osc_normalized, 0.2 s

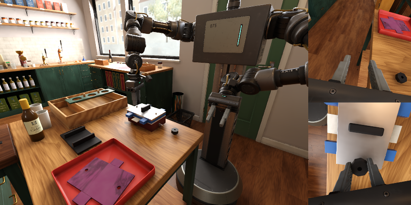R 562 -258 103, 0 1 -100, 92 39 0, 30. L 512 137 110, 84 3 -54, 3 -100 0, 38. Camera 1011 280 382, -68 -62 -38, -67 74 -2

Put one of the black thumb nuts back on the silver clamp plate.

[-0.002, 0.002, -0.009, 0.000, 0.000, 0.000, 1.00, 0.000, 0.000, 0.000, 0.000, 0.000, 0.000, 0.30]
